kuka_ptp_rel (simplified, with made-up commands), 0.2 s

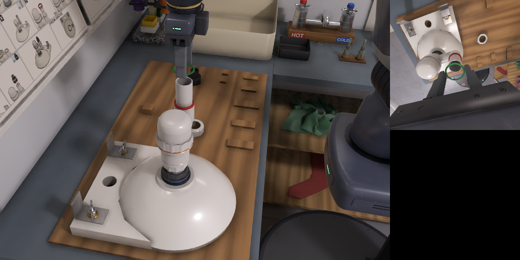R joints -14 28 68 0 83 13, 524 114 1086, 0 0 -100, 1 -100 0, 44. Torso joints 490. Base. Camera 369 777 1494, 14 -75 -65, -98 -21 2

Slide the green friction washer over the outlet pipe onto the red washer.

PTP_REL {A1 -0.06, A2 0.26, A3 0.90, A4 0.00, A5 -1.16, A6 0.06}
GRIP(39.6)
